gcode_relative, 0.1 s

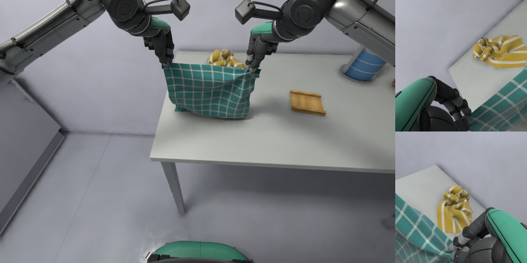R 564 -120 224, 8 3 -100, 99 14 8, 0, tips 15 40 125, 25 50 126, 5 50 126, -10 43 56, -22 42 51. L 569 119 228, 8 -2 -100, -99 15 -8, 0, tips 18 -43 123, 24 -56 125, 6 -52 124, -10 -43 56, -22 -42 51. Base. Head 3 46. Camera 125 4 489, 61 4 -79, 5 -100 -1

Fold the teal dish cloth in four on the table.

T1 G91 G1 X-10.3 Y0.3 Z-7.5
T2 G91 G1 X-9.9 Y-0.3 Z-6.5
